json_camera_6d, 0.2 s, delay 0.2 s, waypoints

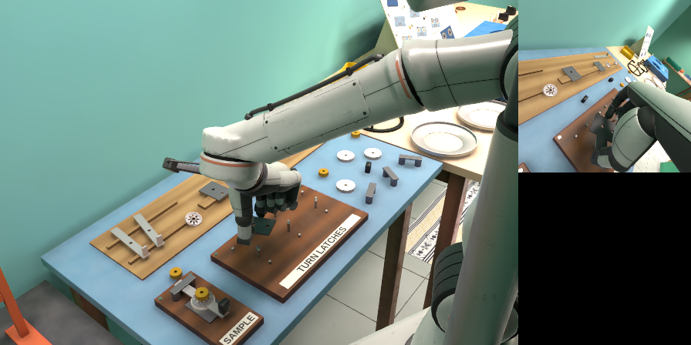R -4 104 1018, 3 81 58, 35 -55 75, 22, tips 24 37 155, 24 97 156, 9 63 89, -14 60 80, -31 59 73. Base. Camera 736, -4 -82 -57
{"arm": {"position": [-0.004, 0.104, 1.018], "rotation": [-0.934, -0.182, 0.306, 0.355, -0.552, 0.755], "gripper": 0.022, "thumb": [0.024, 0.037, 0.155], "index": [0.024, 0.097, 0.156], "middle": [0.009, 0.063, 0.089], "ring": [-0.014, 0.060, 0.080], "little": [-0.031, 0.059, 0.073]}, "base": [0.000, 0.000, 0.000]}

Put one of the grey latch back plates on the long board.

{"arm": {"position": [-0.002, 0.127, 1.001], "rotation": [-0.793, -0.315, 0.521, 0.607, -0.473, 0.639], "gripper": 0.007, "thumb": [0.025, 0.044, 0.152], "index": [0.025, 0.090, 0.154], "middle": [0.009, 0.064, 0.089], "ring": [-0.014, 0.061, 0.079], "little": [-0.030, 0.059, 0.073]}, "base": [0.000, 0.000, 0.000]}
